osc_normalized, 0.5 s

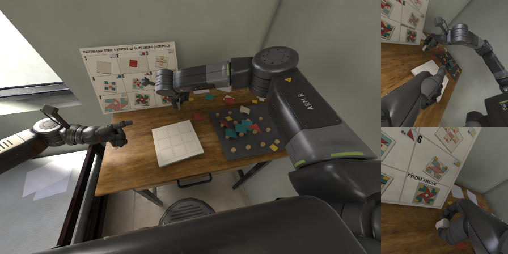R 551 -33 1033, 0 0 -100, 88 -48 0, 15, tips 15 30 124, 23 61 125, 6 60 125, -10 43 56, -22 42 51. L 307 159 1108, -70 -69 -17, -71 67 21, 0, tips 54 -100 78, 23 -47 56, 6 -38 56, -11 -36 54, -29 -43 66. Base. Head -10 52. Camera 66 -10 1474, 60 -11 -79, -17 -98 0

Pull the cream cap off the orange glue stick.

[-0.001, -0.006, -0.051, 0.015, 0.013, 0.000, 0.99, 0.000, 0.000, 0.000, 0.000, 0.000, 0.000, 0.000, 0.000, 0.000, 0.000, 0.000, 0.000, 0.000, 0.000, 0.000, 0.002, -0.003, 0.004, 0.000, 0.000, 0.000, 1.00, 0.000, 0.000, 0.000, 0.000, 0.000, 0.000, 0.000, 0.000, 0.000, 0.000, 0.000, 0.000, 0.000, 0.000, 0.000, 0.000, 0.000, 0.000, 0.000, 0.000]
